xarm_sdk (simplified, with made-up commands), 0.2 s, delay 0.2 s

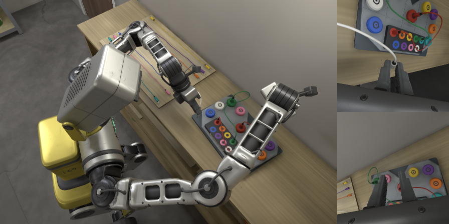R 635 -149 241, 45 30 -84, 14 -95 -26, 24. L 421 -19 135, 34 -45 -83, 10 -86 51, 11. Base. Camera 157 -435 928, 17 48 -86, 94 -35 -1
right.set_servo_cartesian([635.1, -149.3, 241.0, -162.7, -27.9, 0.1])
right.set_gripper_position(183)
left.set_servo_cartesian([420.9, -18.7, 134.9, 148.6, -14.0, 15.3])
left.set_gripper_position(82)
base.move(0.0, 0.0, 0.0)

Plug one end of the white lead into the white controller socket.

right.set_servo_cartesian([635.1, -149.1, 240.8, -162.8, -27.9, 0.1])
left.set_servo_cartesian([425.7, -113.0, 154.1, 157.7, -30.8, -7.5])
left.set_gripper_position(0)
base.move(0.1, 0.1, 0.0)
